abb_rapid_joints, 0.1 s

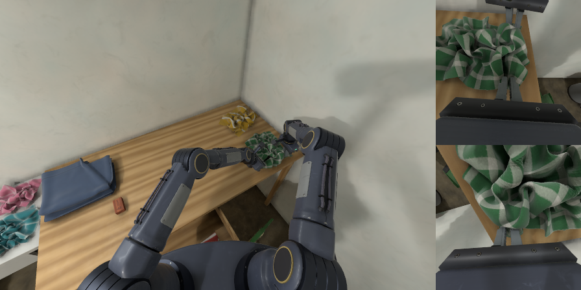R joints 22 69 -4 46 -27 53 -114, 631 -461 816, 5 -17 -98, 97 25 0, 9. L joints -28 95 12 47 3 16 -51, 575 -305 818, 25 -64 -72, -94 -35 -1, 6. Torso joints 584. Base. Head -6 49. Camera 66 -8 1596, 65 -6 -76, -10 -100 0
T_ROB_R: MoveAbsJ [22.1,69.2,-4.3,45.7,-27.5,52.8,-113.7], vmax, fine, tool0;
T_ROB_R: g_MoveTo 8.7;
T_ROB_L: MoveAbsJ [-27.8,94.6,11.9,46.9,3.0,15.6,-50.8], vmax, fine, tool0;
T_ROB_L: g_MoveTo 5.8;
Set_torso [583.7];
Set_base [0.0,0.0,0.0];
Set_head [-5.6,48.8];

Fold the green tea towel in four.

T_ROB_R: MoveAbsJ [22.2,70.0,-4.5,45.2,-27.5,53.1,-113.7], vmax, fine, tool0;
T_ROB_R: g_MoveTo 1.1;
T_ROB_L: MoveAbsJ [-27.9,95.1,11.8,46.4,3.0,16.3,-50.6], vmax, fine, tool0;
T_ROB_L: g_MoveTo 7.4;
